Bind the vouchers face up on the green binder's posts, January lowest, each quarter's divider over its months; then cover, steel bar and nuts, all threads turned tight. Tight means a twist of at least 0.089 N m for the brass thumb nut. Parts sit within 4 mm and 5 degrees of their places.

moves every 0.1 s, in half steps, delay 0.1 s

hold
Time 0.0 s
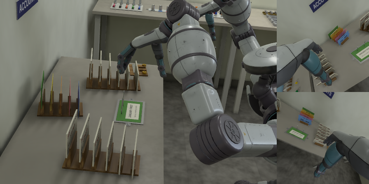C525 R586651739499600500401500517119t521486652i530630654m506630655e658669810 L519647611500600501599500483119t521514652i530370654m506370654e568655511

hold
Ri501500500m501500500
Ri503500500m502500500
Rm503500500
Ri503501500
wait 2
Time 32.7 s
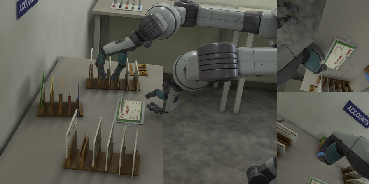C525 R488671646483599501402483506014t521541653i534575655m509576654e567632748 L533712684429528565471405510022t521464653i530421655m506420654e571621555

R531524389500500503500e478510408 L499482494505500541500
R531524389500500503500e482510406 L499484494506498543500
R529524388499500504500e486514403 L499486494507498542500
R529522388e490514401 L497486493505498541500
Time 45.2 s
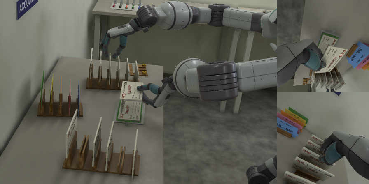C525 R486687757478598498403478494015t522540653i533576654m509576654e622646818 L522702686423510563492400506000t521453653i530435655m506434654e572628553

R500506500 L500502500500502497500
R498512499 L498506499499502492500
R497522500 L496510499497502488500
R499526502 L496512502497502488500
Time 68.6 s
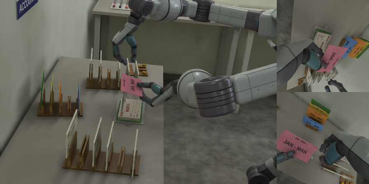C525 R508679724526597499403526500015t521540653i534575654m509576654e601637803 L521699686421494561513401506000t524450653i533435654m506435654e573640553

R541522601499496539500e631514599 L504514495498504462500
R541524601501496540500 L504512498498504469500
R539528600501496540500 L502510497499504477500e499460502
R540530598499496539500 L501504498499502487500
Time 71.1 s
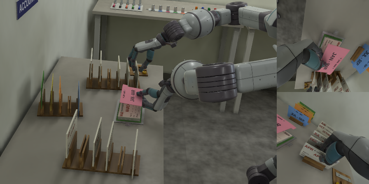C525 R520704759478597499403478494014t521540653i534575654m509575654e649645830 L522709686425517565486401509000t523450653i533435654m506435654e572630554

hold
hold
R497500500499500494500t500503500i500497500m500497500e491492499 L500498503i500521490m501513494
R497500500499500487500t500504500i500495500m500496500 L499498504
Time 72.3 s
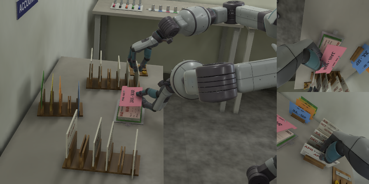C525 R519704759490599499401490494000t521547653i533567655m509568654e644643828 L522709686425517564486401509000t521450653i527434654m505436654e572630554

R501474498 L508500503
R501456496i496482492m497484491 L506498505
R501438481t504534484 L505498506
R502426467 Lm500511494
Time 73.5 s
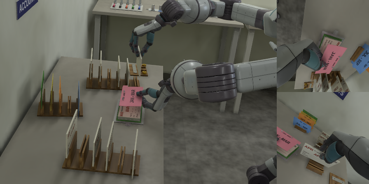C525 R520679747490599499401490494000t521548652i534567654m506567654e637638826 L522709686425517564486401509000t522450653i527434654m507436654e572630554

Lt503465483
hold
hold
hold
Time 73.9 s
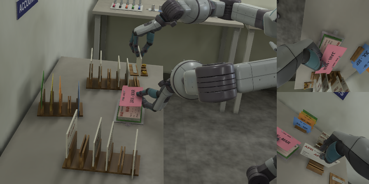C525 R520679747490599499401489494000t521548652i534567654m506567654e637638826 L522709686425517564486401509000t522450653i527434654m507436654e572630554

R495498489501502496500 L503502500500500493500t501478491i501513495m500507497
R490496473501502488500 L503506500500500483500t500496499i500502499m500501499
R479494448501502478500 L501512498498500472500t500501500i500499500m500499500
R469494426501504468500t504533484i495482491e390496443 L501518498497500463500
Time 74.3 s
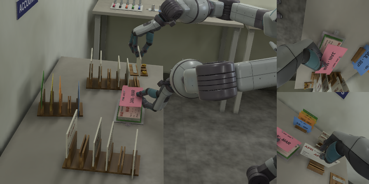C525 R519679744494600499400494495000t521548652i534567654m506567654e629639823 L522710686427522564479403509000t522452653i527433654m506435654e571626555

R463494412500504463500e372488425 L498518499495500459500t500500499i500499500m500500499
R462492406499504460500e370486414 L498516499496500460500i500499500m500500499
R463494404500504458500e378484410 L504516498498500469500t500502499i499496500m500497499
R463494404502506460500 L514516498499500477500t500506500i501491500m500489500
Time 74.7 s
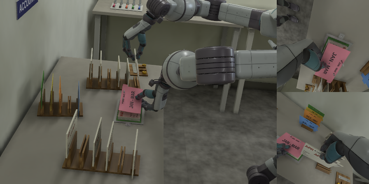C525 R513678727520598499402520498000t520549652i531567654m506567653e605636807 L522714686435541564454412510002t522455653i527431654m506433654e569617560

R462492406501506461500 L522514496499502487500t499510499i502489500m500486499
R462494406501504461500 L527514497t499509500m500488500
R463498407499504460500 L528518498t500504501i502497501m500496501e500506500
R463498407501504461500 L528516498t500500501
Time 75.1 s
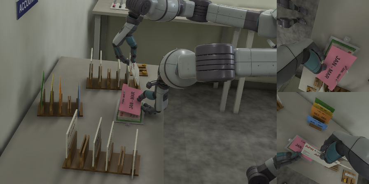C525 R507676708547588498412547501000t520549652i531567654m506567653e584635784 L527717686438546564448415510024t521464653i529421654m506419654e569618559

R466496414501504464500t504533485i498481492 L531500498
R472500423501504468500 L535488496499500502500
R481498444501504478500 L527476497500500507500
R491498469499502487500 L517478500501500516500
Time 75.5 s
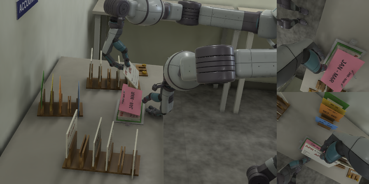C525 R501675691567574496426567504000t520549652i531567654m506567653e572633761 L533717685438546564449415511022t521463653i530421655m506420655e570617558

R497498490 L503480502502500524500
L493482503503500534500
R499500502 L489482502505498538500e506544482
Re499494502 L490482500505498541500e505550486
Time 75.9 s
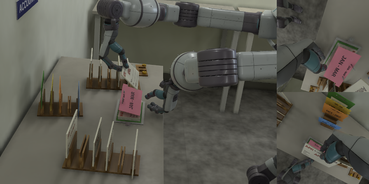C525 R501675689569572496428569504000t520549652i531567654m506567653e571633759 L533713685431533564465407510022t521463653i530421655m506420655e571623555

Rt503533485 L490480500505500541500
L489480502505500541500
L489484502505498541500
L487484501506498543500
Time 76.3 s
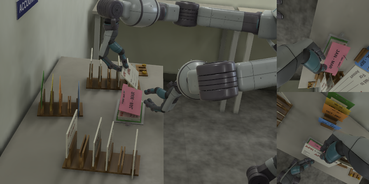C525 R501675688569572496428569504000t520549652i531567654m506567653e571633759 L530708685425511565491401507022t521463653i530421655m506420655e572633553

L486484499504500542500
L487484498505500541500
L487482501505498541500
L487484501505498541500
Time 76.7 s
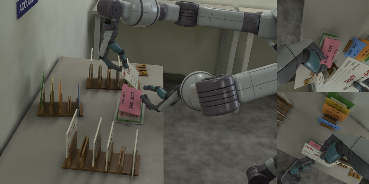C525 R501675689569572496428569504000t520549652i531567654m506567653e571633759 L527703685425488565519402505022t521463653i530421655m506420655e574644551

L484484501504500542500
L484484501504500542500e505544506
Rt502532485i498480491 L484484501505500541500e503538510
L482482502506498536500
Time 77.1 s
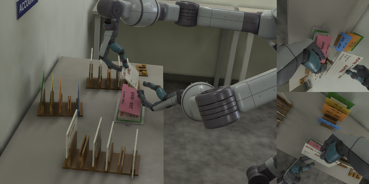C525 R501675689569572496428569504000t520549652i531567654m506567653e571633759 L525698686431466564546411503022t521463653i530421655m506420655e575652553

L477480501503500527500
L472476502502500518500
L467472501
L469474502
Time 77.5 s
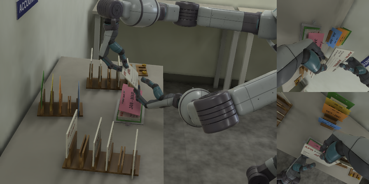C525 R501675689569572496428569504000t520548652i533566654m506567653e571633759 L520693686438454563561420501022t521463653i530421655m506420655e575654553

L474478501
L484486501
L491494499
hold
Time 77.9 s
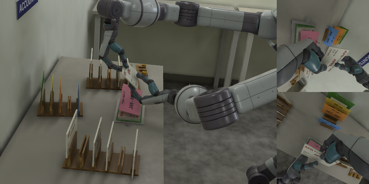C525 R501675689569572496428569504000t520548652i533566654m506567653e571633759 L516689686438453563561421501022t521463653i530421655m506420655e575651553

L500500500
hold
hold
L502502501499494504500t500496500i500504500m500504500
L503502502497492508500t500494500i500506500m500506500
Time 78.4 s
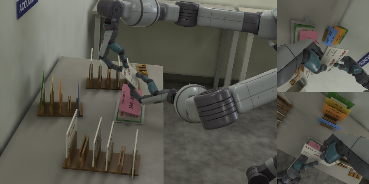C525 R501675689569572496428569504000t520548652i533566654m506567653e571633759 L515689686437453562561421502021t521462653i530422655m506421655e574652554

L505504504498492506500i500506500
Lt500495500i500506500m499506500
L502502501t500495500i500506500m499506500
Lt500495500i500506500m500506500
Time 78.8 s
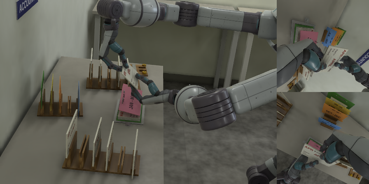C525 R501675689569572496428569504000t520548652i533566654m506567653e571633759 L516690686436452560563423505006t521456654i530429655m505429655e574654556

Lt500495500i500506500m500506500
Lt500498499i500502499m500501499
Lt501485495i500510496m500504497
Lt503471488i499518492m501508495
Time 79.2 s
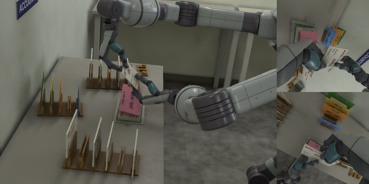C525 R501675689569572496428569504000t520548652i533566654m506567653e571633759 L516690686436452560563423505001t522454653i530433655m505432654e574654556

Lt505463482i499524488m501512494
Li499524488
Lt505464483i499525488m501513494
Rt500517494i498490496m501491496
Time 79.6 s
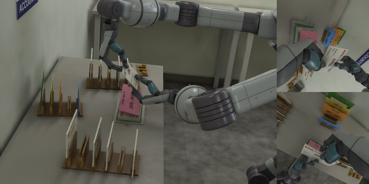C525 R501675689569572496428569504000t520548652i533566654m506567653e571633759 L516690686436452560563423505000t521451653i529433655m506432654e574654556

R500500500503502500500t499500500i500499500m500499500 L500500500499500502500
R500500500t500499500i500501500m500501500
R500500500500500500500 L500500500500500500500
R496496499t500501499i500501499m500501499 L503502500501500498500
